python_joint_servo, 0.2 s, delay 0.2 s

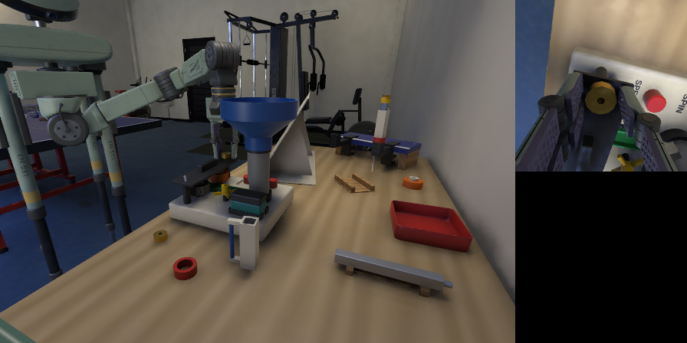R joints -71 112 84 81 69 99 44, 720 257 124, 0 0 -100, 84 55 0, 33. Torso joints 545. Base. Camera 1266 -189 313, -65 68 -34, 72 69 0
arm.servo_j([-1.240, 1.954, 1.466, 1.414, 1.205, 1.724, 0.766])
arm.gripper.move(0.033)
torso.move(0.545)
base.move(0.000, 0.000, 0.000)

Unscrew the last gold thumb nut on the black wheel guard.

arm.servo_j([-1.230, 1.887, 1.392, 1.415, 1.277, 1.786, 1.571])
arm.gripper.move(0.036)
